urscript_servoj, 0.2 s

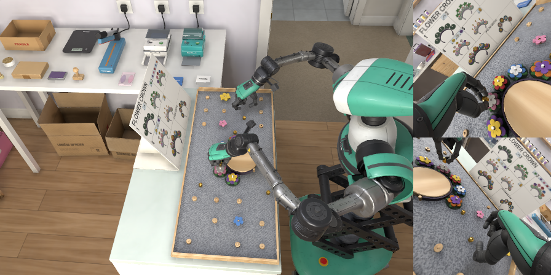R joints 71 72 -45 122 74 -73 25, 506 -234 72, 0 1 -100, 93 36 1, 20, tips 17 22 107, 17 71 108, 6 43 74, -10 40 66, -21 39 60. L joints 114 39 -96 100 73 -64 48, 591 62 70, 0 0 -100, -95 32 0, 7, tips 15 -33 124, 24 -56 125, 6 -54 125, -10 -42 57, -22 -41 51. Torso joints 177. Base. Camera 515 883 1190, 10 -64 -76, -99 -9 -5
servoj([1.2316, 1.2522, -0.7828, 2.1288, 1.2961, -1.2824, 0.4390]) # right
rq_move(202) # right
set_thumb([0.017, 0.022, 0.107]) # right
set_index([0.017, 0.071, 0.108]) # right
set_middle([0.006, 0.043, 0.074]) # right
set_ring([-0.010, 0.040, 0.066]) # right
set_little([-0.021, 0.039, 0.060]) # right
servoj([1.9956, 0.6777, -1.6694, 1.7431, 1.2769, -1.1126, 0.8374]) # left
rq_move(237) # left
set_thumb([0.015, -0.033, 0.124]) # left
set_index([0.024, -0.056, 0.125]) # left
set_middle([0.006, -0.054, 0.125]) # left
set_ring([-0.010, -0.042, 0.057]) # left
set_little([-0.022, -0.041, 0.051]) # left
set_torso([0.177])
set_base([0.000, 0.000, 0.0000])

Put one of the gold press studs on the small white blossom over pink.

servoj([1.2121, 1.2613, -0.7890, 2.1323, 1.2837, -1.2615, 0.4394]) # right
set_thumb([0.017, 0.021, 0.107]) # right
servoj([1.9808, 0.6772, -1.6751, 1.7482, 1.2563, -1.0987, 0.8495]) # left
rq_move(255) # left
set_thumb([0.016, -0.043, 0.121]) # left
set_index([0.022, -0.049, 0.123]) # left
set_middle([0.006, -0.051, 0.123]) # left
set_ring([-0.010, -0.043, 0.056]) # left
set_little([-0.021, -0.041, 0.051]) # left
set_base([0.000, 0.000, -0.0003])
